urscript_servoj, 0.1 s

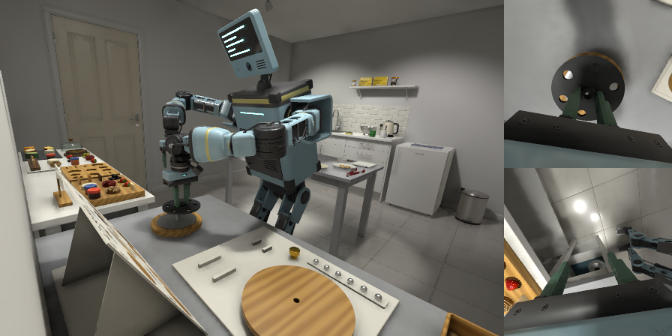R joints 129 56 -124 120 -89 69 150, 412 -281 937, 0 0 -100, -100 -1 0, 70. L joints 99 24 -90 83 81 -84 -24, 530 107 897, -1 0 -100, 99 10 -1, 27. Torso joints 462. Base. Camera 845 875 1237, -62 -75 -25, -78 62 5
servoj([2.2539, 0.9836, -2.1707, 2.0917, -1.5581, 1.2109, 2.6116]) # right
rq_move(93) # right
servoj([1.7205, 0.4131, -1.5752, 1.4543, 1.4181, -1.4728, -0.4211]) # left
rq_move(192) # left
set_torso([0.462])
set_base([0.000, 0.000, 0.0000])

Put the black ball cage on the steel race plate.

servoj([2.2570, 0.9849, -2.1696, 2.0943, -1.5574, 1.2123, 2.6128]) # right
servoj([1.7414, 0.3458, -1.5950, 1.3764, 1.4355, -1.4571, -0.4297]) # left
rq_move(215) # left
set_base([0.000, 0.000, 0.0001])
